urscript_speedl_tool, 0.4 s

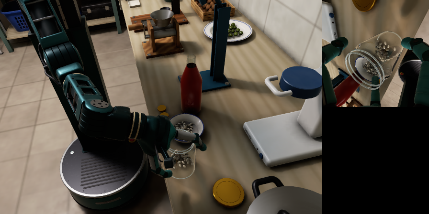R 5 540 396, 47 86 18, -88 44 18, 112, tips 0 -65 152, 54 31 153, -57 33 153. Camera 628, -5 69 72, 100 8 0

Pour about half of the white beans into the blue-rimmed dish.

speedl(in_tool([-0.002, -0.002, -0.016, 0.00, 0.00, 0.00]), a=5)
rq_move(36)
set_thumb([0.000, -0.023, 0.000])
set_index([0.020, 0.012, 0.000])
set_middle([-0.015, 0.010, 0.000])
